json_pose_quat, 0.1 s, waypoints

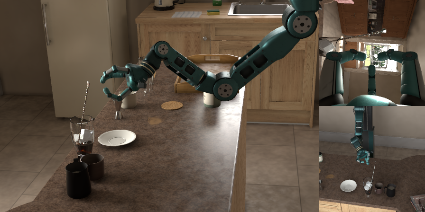R 738 193 307, 88 47 -7, 27 -38 88, 30, tips 0 -23 137, 20 12 137, -20 12 137. Camera 191 1840 902, 19 -91 -37, -98 -19 -5
{"arm": {"position": [0.738, 0.193, 0.307], "rotation": [0.200, 0.515, 0.519, 0.652], "gripper": 0.030, "thumb": [0.000, -0.023, 0.137], "index": [0.020, 0.012, 0.137], "middle": [-0.020, 0.012, 0.137]}}

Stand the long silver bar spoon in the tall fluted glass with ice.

{"arm": {"position": [0.735, 0.192, 0.309], "rotation": [0.199, 0.512, 0.518, 0.656], "gripper": 0.031, "index": [0.021, 0.011, 0.137], "middle": [-0.021, 0.012, 0.137]}}
